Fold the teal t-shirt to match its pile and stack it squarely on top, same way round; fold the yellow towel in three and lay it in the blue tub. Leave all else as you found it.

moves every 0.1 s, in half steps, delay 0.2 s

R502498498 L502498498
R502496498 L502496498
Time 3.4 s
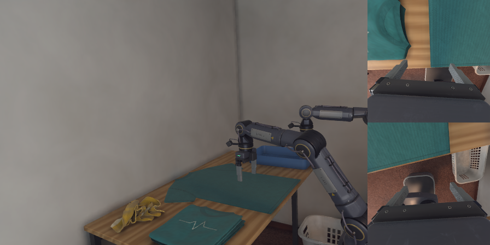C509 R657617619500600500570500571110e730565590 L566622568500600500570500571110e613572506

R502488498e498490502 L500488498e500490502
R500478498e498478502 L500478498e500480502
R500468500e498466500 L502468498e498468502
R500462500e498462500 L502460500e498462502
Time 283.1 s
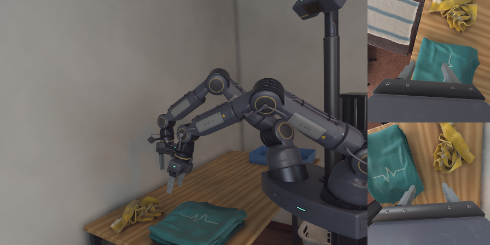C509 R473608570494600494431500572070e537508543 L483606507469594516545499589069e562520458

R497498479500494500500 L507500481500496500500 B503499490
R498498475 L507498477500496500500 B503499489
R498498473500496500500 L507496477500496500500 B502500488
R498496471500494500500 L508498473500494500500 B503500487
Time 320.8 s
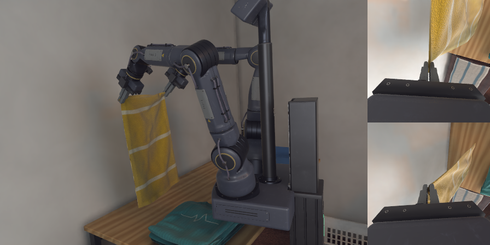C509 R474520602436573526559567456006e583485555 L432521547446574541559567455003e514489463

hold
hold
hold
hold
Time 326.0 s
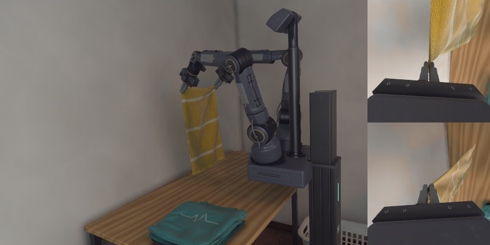C509 R548520699442573537550567445006e646485633 L496521652455574550550567445003e561488555

hold
hold
hold
hold
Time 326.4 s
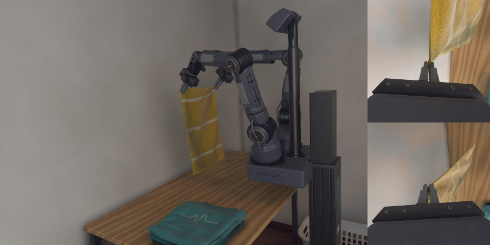C509 R548520699442573537550567445006e646485633 L496521652455574550550567445003e561488555

hold
hold
hold
hold
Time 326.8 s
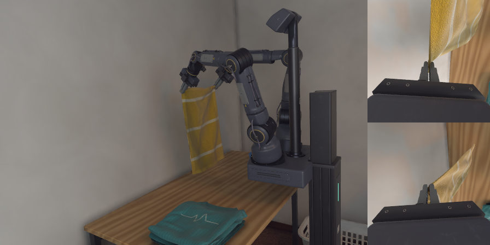C509 R548520699442573537550567445006e646485633 L496521652455574550550567445003e561488555

hold
hold
hold
hold
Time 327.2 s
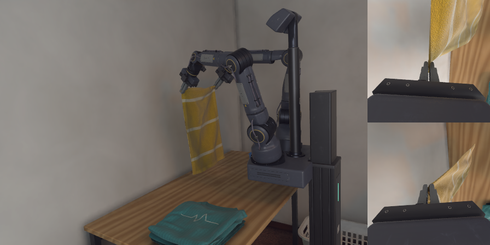C509 R548520699442573537550567445006e646485633 L496521652455574550550567445003e561488555

hold
R493498507 L497498504502498502500
R484498516502498502500 L491498509
R470498526502494502500 L484498516502496502500
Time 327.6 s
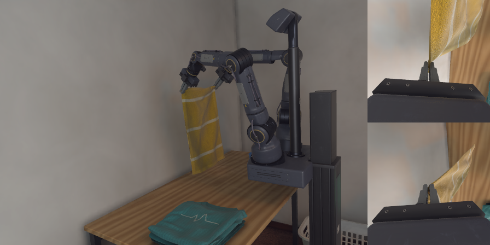C509 R548520700442573537550567445006e646485633 L496521652454573550550568446003e561489555

R463498533504494503500 L479498519502494502500
R458500538503494505500 L477500521503492505500
R456500536503492505500 L475500519503492505500
R456500536503492505500 L475500519503492505500
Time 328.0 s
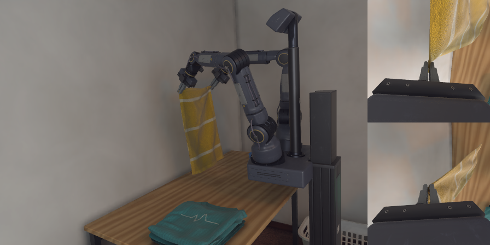C509 R538521707439571536551569449006e639484639 L491521657450572549551570450003e557489559

R456500536503492505500 L477500519503492505500
R456504536503490505500 L477504521503492505500
R459508532505488505500 L477506519505490505500
R468520524503488505500 L482518514503488505500
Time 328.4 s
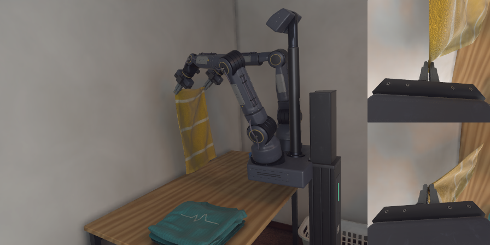C509 R529522714435569533552572454006e631485647 L485522661446570547552572454003e554490564

R482534514502490502500 L491534507502490502500
R495546503 L500546500500494500500
R505554497500496498500 L505554495
R514554490497498495500 L512554490499498496500
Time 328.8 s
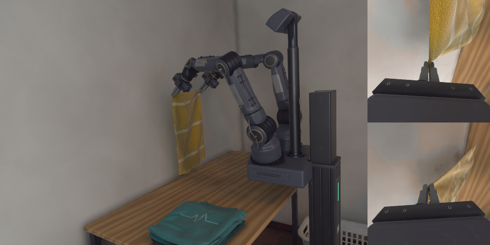C509 R525528717433568530554573458006e627485652 L483528662442569544554573458003e552490566

R520552487495500495500 L520554485497500493500
R529548480495500495500 L529548478495500493500
R536542473495500495500 L536542473495500495500
R541538470497500493500 L539536471495500495500
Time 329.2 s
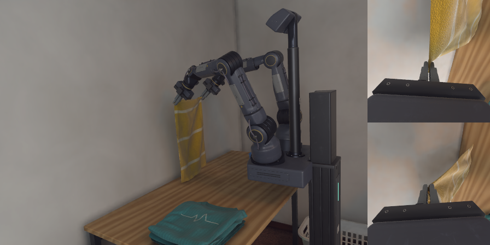C509 R528539715435571528557570456006e629485652 L486540660445572543557570456003e553490564

R541536470497500493500 L541534470497500495500
R539538469497500493500 L541536470497500493500
R539538471495500495500 L541538470497500493500
R541538472495502495500 L539538471495500493500
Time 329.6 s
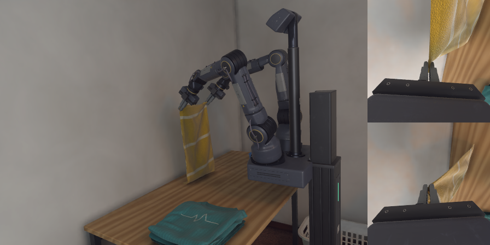C509 R536547709438574526560566455006e635484650 L494547654447575541559567454003e558489560

R539538471495500493500 L539540471495500493500
R539538471495500491500 L537540471493500493500
R539540471493500491500 L539540471493500491500
R539542471493500491500 L539540471493500491500
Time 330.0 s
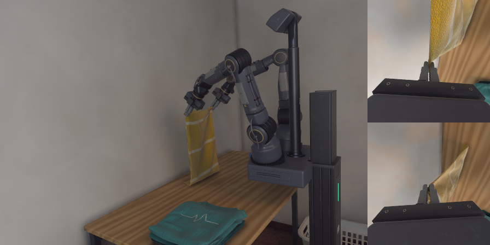C509 R543556703441577523562562452006e640483649 L501556648451578538562562452003e561488557

R538540473493500493500 L539540471493500491500
R539538471495500493500 L539540471493500491500
R539540471495500493500 L539540469493498491500
R539538471495500491500 L539538469495498493500
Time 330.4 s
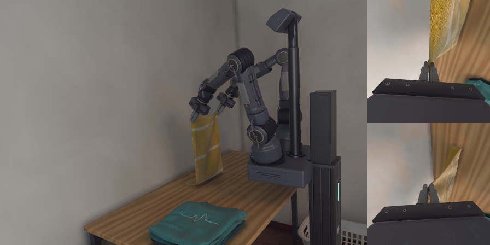C509 R551564697445581520566556449006e644483648 L509564642456583534565556449003e563488554

R539540471493500491500 L539540469495500493500
R539538471495500493500 L539540471495500493500
R539538471495500493500 L539538471495500493500
R532532476497500495500 L532532476495500493500
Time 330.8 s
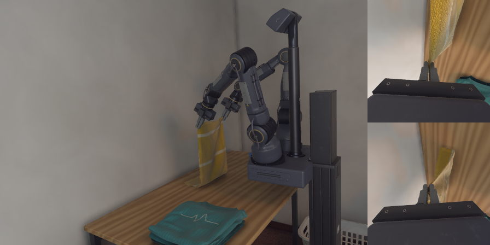C509 R558573691450585516568551447006e646483648 L516573636459586531568551448003e565488552

R523522483497500495500 L523522483495500495500
R514510490 L514512490
R507502497 L507502497498500498500
hold
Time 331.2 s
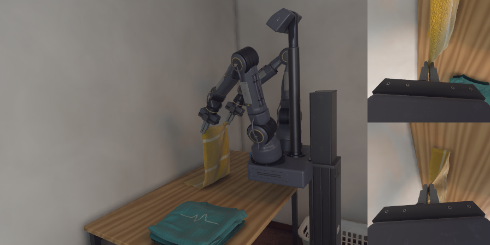C509 R563578688453587514570547446006e648483647 L521578633462588529570548446003e566488551

hold
hold
hold
hold
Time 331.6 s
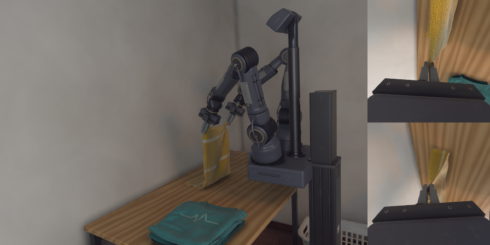C509 R563578688453587514570547446006e648483647 L521578633463588528570547446003e566488551

hold
hold
hold
hold
